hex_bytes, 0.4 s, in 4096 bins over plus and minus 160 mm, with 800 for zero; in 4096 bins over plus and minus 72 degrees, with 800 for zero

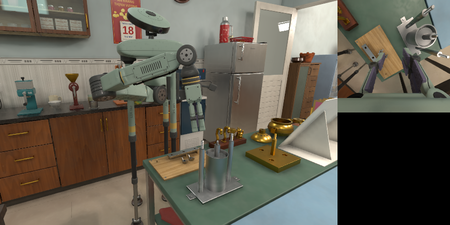R 104 217 638, 16 98 -7, -5 -6 -100, 44. Base. Camera 397, 0 26 97, 100 1 0

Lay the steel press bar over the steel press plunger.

65047793C87674554EA12800800800
